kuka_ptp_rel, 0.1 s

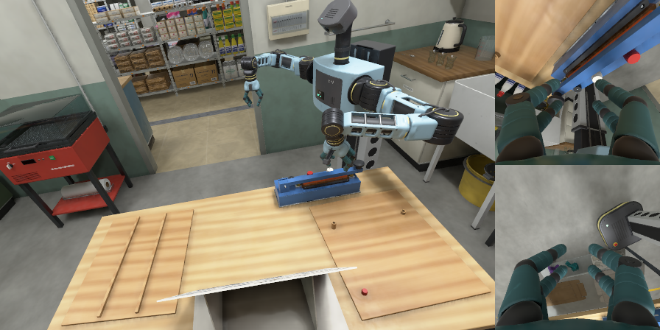R joints 86 86 -72 125 -82 102 70, 362 -339 192, 0 0 -100, -87 50 0, 30, tips 19 -23 131, 19 23 131, -19 24 131, -19 -24 131. L joints 98 92 -91 126 -67 105 -22, 286 330 168, -31 -17 -93, 51 -86 -2, 49, tips 19 33 131, 19 -32 131, -19 -32 131, -19 32 131. Torso joints 671. Base. Camera 798 950 770, -20 -78 -60, -93 35 -14

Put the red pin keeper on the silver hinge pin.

R: GRIP(29.9)
L: GRIP(46.3)
L: SET_thumb({thumb_x 0.1, thumb_y -2.6, thumb_z 0.0})
L: SET_index({index_x 0.0, index_y 2.2, index_z -0.2})
L: SET_middle({middle_x 0.0, middle_y 2.3, middle_z 0.0})
L: SET_ring({ring_x 0.0, ring_y -2.5, ring_z 0.3})
